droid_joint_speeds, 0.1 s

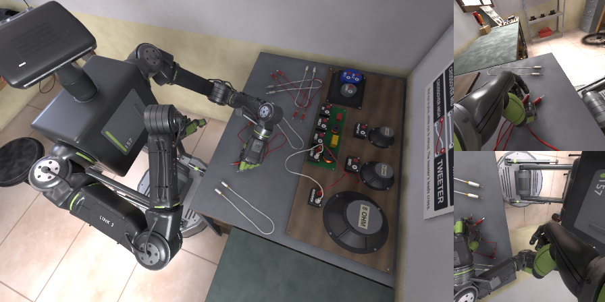R joints 79 12 -56 123 97 -93 -115, 291 85 218, 32 76 -57, -68 -23 -70, 10, tips 17 29 106, 18 65 107, 6 44 74, -10 40 66, -21 39 60. L joints 38 24 -27 90 85 -97 -31, 416 89 22, -38 -17 -91, -19 98 -10, 10, tips 17 -29 107, 18 -65 108, 6 -44 74, -10 -41 66, -21 -40 59. Torso joints 303. Base. Camera 568 -240 807, -24 40 -88, 93 36 -9

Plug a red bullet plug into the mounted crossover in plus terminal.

[0.00, 0.00, 0.00, 0.00, 0.00, 0.00, 0.00, 0.89, 0.000, 0.000, 0.000, 0.000, 0.000, 0.000, 0.000, 0.000, 0.000, 0.000, 0.000, 0.000, 0.000, 0.000, 0.000, -0.15, 0.00, -0.04, -0.02, -0.07, 0.11, -0.14, 0.89, 0.000, 0.000, 0.000, 0.000, 0.000, 0.000, 0.000, 0.000, 0.000, 0.000, 0.000, 0.000, 0.000, 0.000, 0.000, 0.000, 0.000, 0.000, 0.00]
